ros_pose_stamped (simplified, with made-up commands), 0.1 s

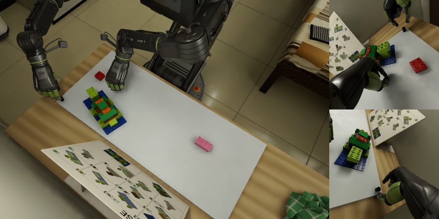R 644 -139 61, 0 0 -100, 61 79 0, 19, tips 15 23 124, 15 70 126, 6 44 74, -10 40 66, -22 39 59. L 466 12 34, 1 1 -100, -99 -12 -1, 0, tips 15 -36 125, 16 -59 126, 6 -43 75, -10 -40 66, -21 -39 60. Base. Camera 808 480 877, -39 -25 -89, -58 81 3
right_pose: {position: {x: 0.6436, y: -0.1395, z: 0.0608}, orientation: {x: 0.322, y: 0.947, z: 0.002, w: 0.000}}
right_gripper: {position: 0.0186}
right_thumb: {thumb_x: 0.0153, thumb_y: 0.0233, thumb_z: 0.1244}
right_index: {index_x: 0.0154, index_y: 0.0701, index_z: 0.1258}
right_middle: {middle_x: 0.0064, middle_y: 0.0436, middle_z: 0.0745}
right_ring: {ring_x: -0.0099, ring_y: 0.0402, ring_z: 0.0658}
right_little: {little_x: -0.0217, little_y: 0.0387, little_z: 0.0595}
left_pose: {position: {x: 0.4656, y: 0.0124, z: 0.0338}, orientation: {x: -0.748, y: 0.663, z: 0.000, w: 0.006}}
left_gripper: {position: 0.0005}
left_thumb: {thumb_x: 0.0149, thumb_y: -0.0359, thumb_z: 0.1248}
left_index: {index_x: 0.0156, index_y: -0.0592, index_z: 0.1259}
left_middle: {middle_x: 0.0062, middle_y: -0.0435, middle_z: 0.0745}
left_ring: {ring_x: -0.0098, ring_y: -0.0401, ring_z: 0.0660}
left_little: {little_x: -0.0213, little_y: -0.0391, little_z: 0.0598}
base: {forward: 0.0000, left: 0.0000, turn_left: 0.000}

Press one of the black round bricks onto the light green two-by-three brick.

right_pose: {position: {x: 0.6442, y: -0.1395, z: 0.0612}, orientation: {x: 0.322, y: 0.947, z: 0.001, w: 0.001}}
right_gripper: {position: 0.0184}
right_thumb: {thumb_x: 0.0152, thumb_y: 0.0234, thumb_z: 0.1243}
right_index: {index_x: 0.0153, index_y: 0.0701, index_z: 0.1258}
right_middle: {middle_x: 0.0055, middle_y: 0.0437, middle_z: 0.0742}
right_ring: {ring_x: -0.0099, ring_y: 0.0402, ring_z: 0.0659}
right_little: {little_x: -0.0214, little_y: 0.0387, little_z: 0.0596}
left_pose: {position: {x: 0.4648, y: 0.0128, z: 0.0301}, orientation: {x: -0.748, y: 0.663, z: 0.002, w: 0.005}}
left_gripper: {position: 0.0002}
left_thumb: {thumb_x: 0.0149, thumb_y: -0.0402, thumb_z: 0.1239}
left_index: {index_x: 0.0152, index_y: -0.0603, index_z: 0.1260}
left_middle: {middle_x: 0.0062, middle_y: -0.0434, middle_z: 0.0742}
left_little: {little_x: -0.0213, little_y: -0.0393, little_z: 0.0597}
